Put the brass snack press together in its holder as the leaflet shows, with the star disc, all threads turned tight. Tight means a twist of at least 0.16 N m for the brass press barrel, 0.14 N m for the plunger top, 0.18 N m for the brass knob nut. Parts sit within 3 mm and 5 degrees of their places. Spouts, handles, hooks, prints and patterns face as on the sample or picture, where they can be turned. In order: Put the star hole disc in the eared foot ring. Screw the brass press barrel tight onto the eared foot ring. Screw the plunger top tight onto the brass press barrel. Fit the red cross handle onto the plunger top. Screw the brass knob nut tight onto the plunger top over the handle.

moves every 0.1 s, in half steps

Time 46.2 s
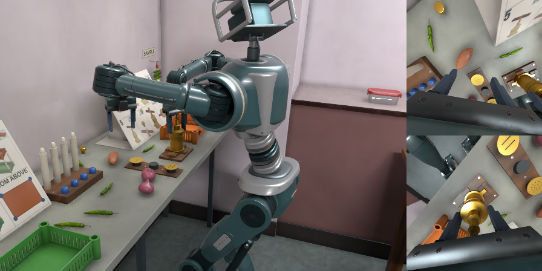C521 R475635611500600500417500444059e513572675 L423626591500600500589500546076e432561518

R500502500500616500500
R500502500499618502500e503496503
R500502500499616502500
R500502500499616502500
R500502500499618502500
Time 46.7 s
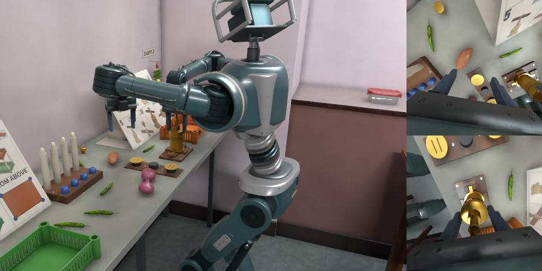C521 R475635611500600500411500546059e513572675 L423626591500600500589500546076e432561518

R500502500500618500500
R500502500500616500500e500496500
R500502500502616501500
R500502500502618501500
R500502500502618501500
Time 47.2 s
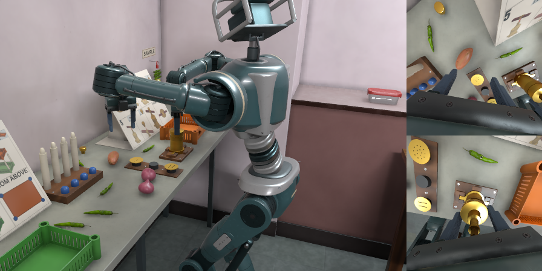C521 R475635611501600500499500600059e513573675 L423626591500600500589500546076e432561518

R500502500502618501500
R500502500502616501500e501498503
R500502500502618501500
R500502500500616500500
R500502500500618500500
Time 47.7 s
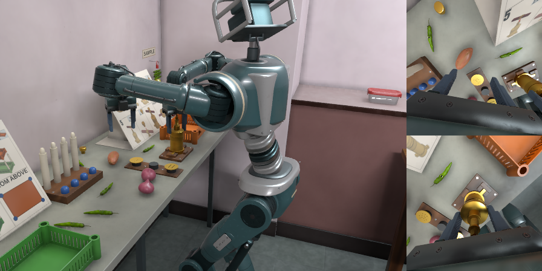C521 R475635611500600500587500549059e514573676 L423626591500600500589500546076e432561518

R500500500500614500500e500494500
R500500500500598500500
R500500500500576500511
R500500500500544500500
hold
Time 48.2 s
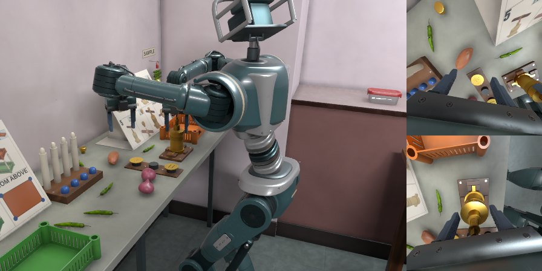C521 R475635611500600500599500484070e513573676 L423626591500600500589500546076e432561518

hold
R500500500500496500500
R500500500500472500500
R500500500500442500500
R500500500500412500500
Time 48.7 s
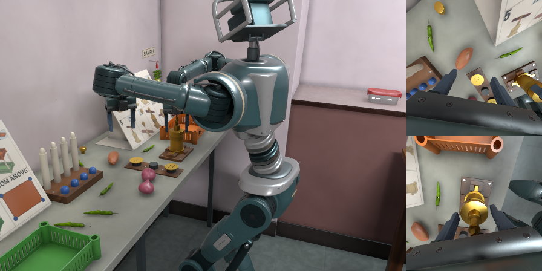C521 R475635611500600500599500513070e513573676 L423626591500600500589500546076e432561518

R500500500500394500500e500498500
R500500500501386498500
R500500500501382498500
R501502498500382500500e500496500
R500500500500382500500
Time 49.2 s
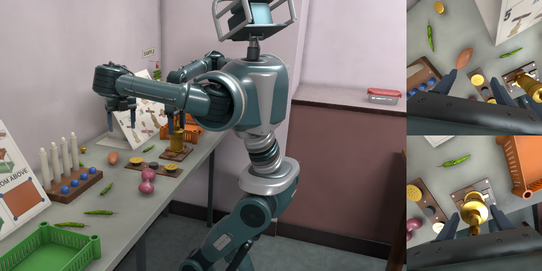C521 R475636611500600500538500593070e513573675 L423626591500600500589500546076e432561518

R500498500500384500500
R500500500500384500500
R500500500500382500500e500500500
R500500500501382498500
R500500500500384500500
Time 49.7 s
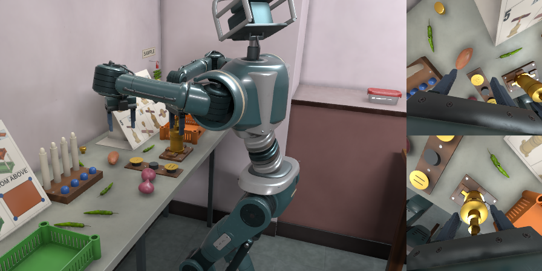C521 R475635611500600500437500577070e513573675 L423626591500600500589500546076e432561518

R500502500500384500500e499498497
R500500500500382500500
R500498500500382500500
R500498500500384500500e500498500
R500500500500382500500
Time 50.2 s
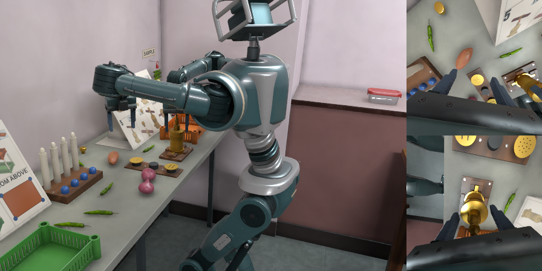C521 R475635611500600500402500481070e513573675 L423626591500600500589500546076e432561518

R500502500500382500500
R500502500500386500500e499498497
R500500500500402500500
R500498500500424500479
R500498500500456500500
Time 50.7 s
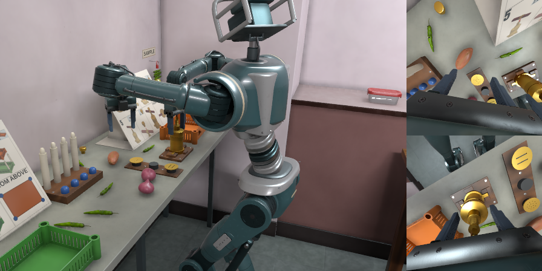C521 R475635611500600500451500413065e513573675 L423626591500600500589500546076e432561518

hold
hold
hold
hold
R500502500500528500500
R500502500500560500500
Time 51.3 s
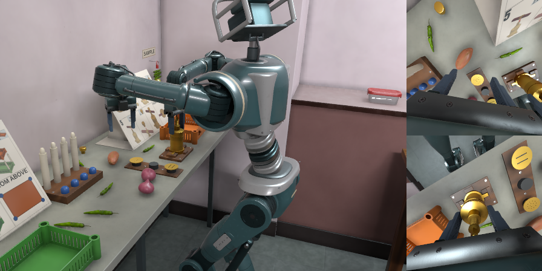C521 R475635611500600500442500419059e513573675 L423626591500600500589500546076e432561518

R500502500500588500500e500496500
R500502500500604500500
R500502500500612500500
R500502500500614500500
R500502500500614500500
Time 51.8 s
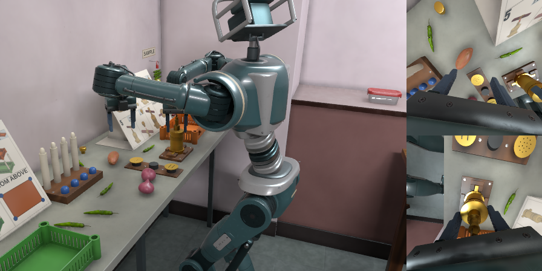C521 R475635611500600500400500503059e513573675 L423626591500600500589500546076e432561518

R500502500500616500500e500498500
R500502500500616500500
R500502500500616500500
R500504500500616500500
R500504500500614500500e500498500
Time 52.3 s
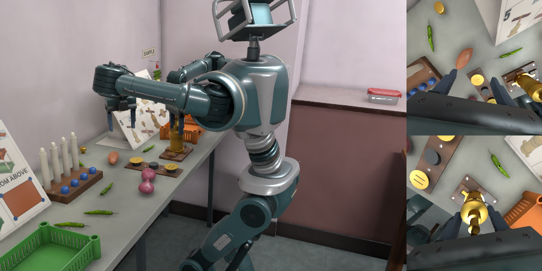C521 R475635611500600500454500589059e513573675 L423626591500600500589500546076e432561518

R500504500500616500500
R500502500500614500500
R500502500500616500500
R500502500500616500500
R500502500500614500500e500500500
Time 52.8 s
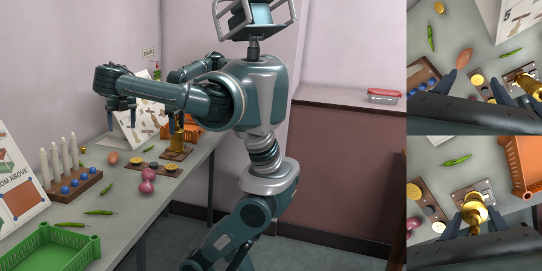C521 R475636611500600499555500584059e513574676 L423626591500600500589500546076e432561518

R500502500500614500500
R500502500502616501500
R500502500500614500500e500496500
R500502500500598500500
R500502500500578500500
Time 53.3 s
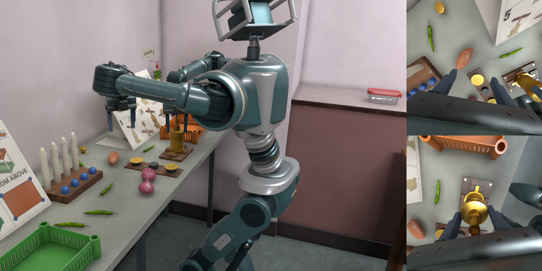C521 R475636611500600500600500504060e513573675 L423626591500600500589500546076e432561518

R500500500500554500500
R500500500500534500500
hold
R500500500500506500500
hold
hold
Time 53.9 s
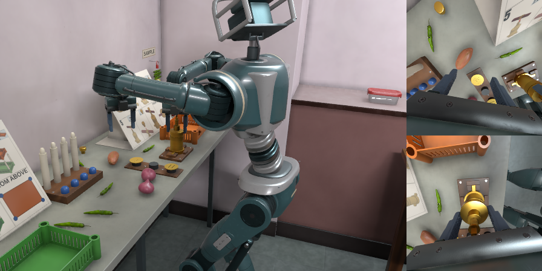C521 R475636611500600500599500485059e513573675 L423626591500600500589500546076e432561518

R500500500500504500513
hold
hold
hold
hold
hold
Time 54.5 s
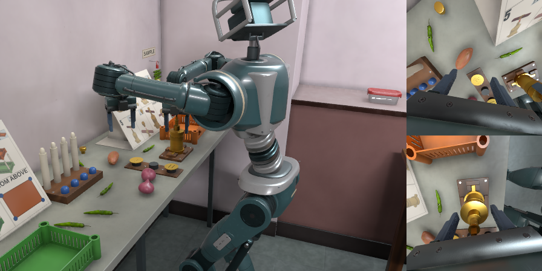C521 R475636611500600500599500484072e513573675 L423626591500600500589500546076e432561518

R500484500
R501464503
R504436514
R511418529
R527422561
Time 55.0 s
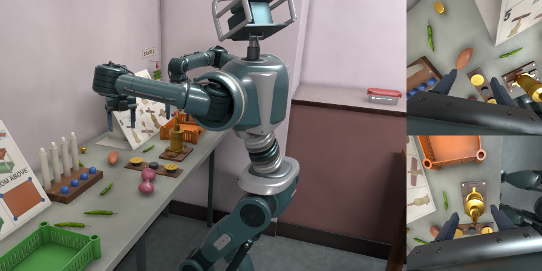C521 R477621615500600500599500484072e516567678 L423626591500600500589500546076e432561518

R545442590
R558466601
R560484593500500500504e609500551
R547494570e584500532
R532500543501500498500
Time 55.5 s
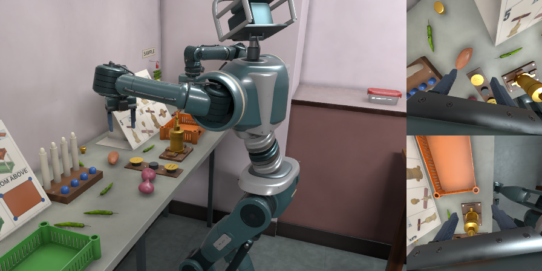C521 R490614637499600499599500483076e542565691 L423626591500600500589500546076e432561518

R514502520
hold
hold
hold
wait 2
B500499501
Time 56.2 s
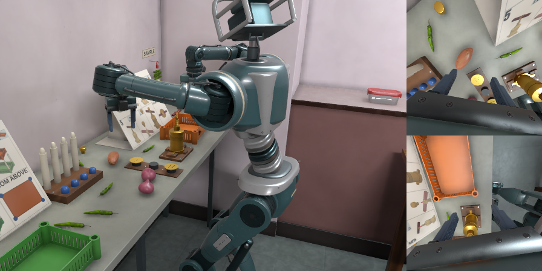C521 R491615639500600500599500483076e545566692 L423626591500600500589500546076e432561518

B500495504
B500491508
B500486512
R499500502 B500481515
B501476519
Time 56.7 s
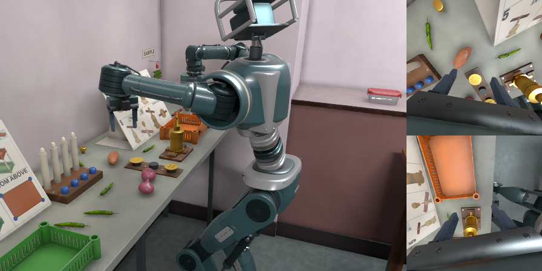C521 R492615643500600500599500487076e543566696 L425626592500600500587500550076e437561519

B502473522
B502469525
B501467527
B501465530
B502464531
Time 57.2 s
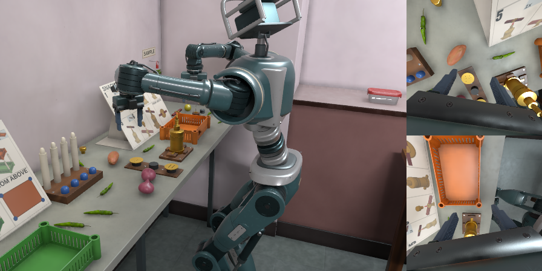C521 R491615652500600500600500497076e537566710 L430626596500600500581500558076e448561523

B502463531
B502462531
B502462531
B502464530
B502466528
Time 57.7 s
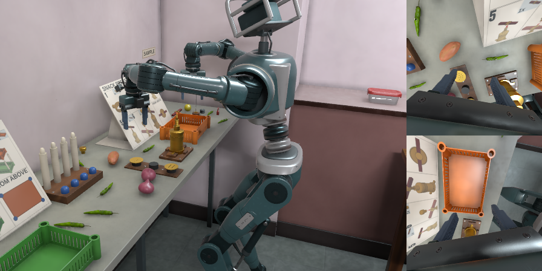C521 R489615663500600500600500509076e528566726 L435626600500600500574500567076e462561530

B502469526
B501471524
B501475521
B501479518
B501483514
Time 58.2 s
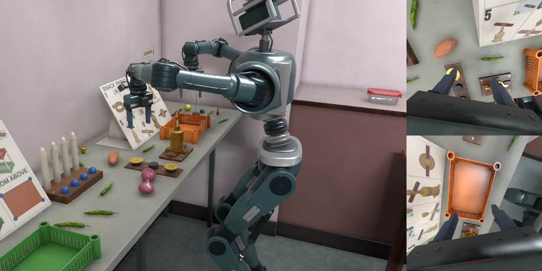C521 R487615671500600500599500517076e521566737 L438626603500600500569500573076e471561536

B500488510
B500493506
hold
hold
hold
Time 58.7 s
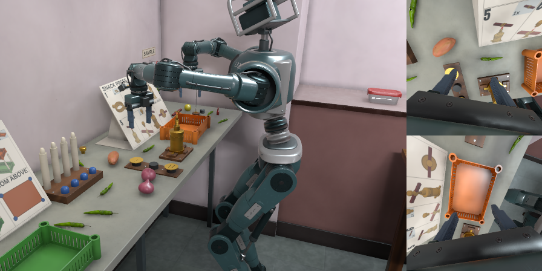C521 R487615672500600500598500518076e519566740 L438626604500600500568500574076e473561538

hold
R497500514500498500493 L494500494500498500500
R492500529500492500486 L482502485500494500500
R488500553500476500500 L468502472500486500500
R484500571500456500490 L456502461500476500500
